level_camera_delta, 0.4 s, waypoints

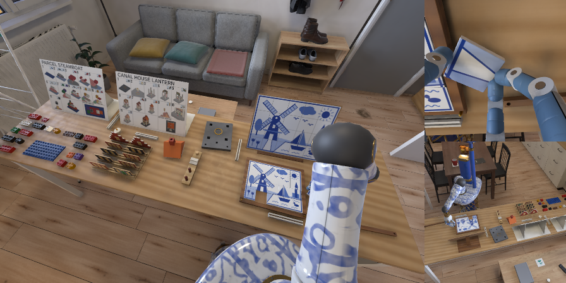R 473 738 243, 1 100 0, 68 0 -74, 33, tips 0 -58 148, 7 4 146, -6 4 146. Base. Head 45 54. Camera 788, 0 81 59, 100 0 0

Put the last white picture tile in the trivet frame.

R414489500499412500485t500504501i496497498m504497498 B500500500
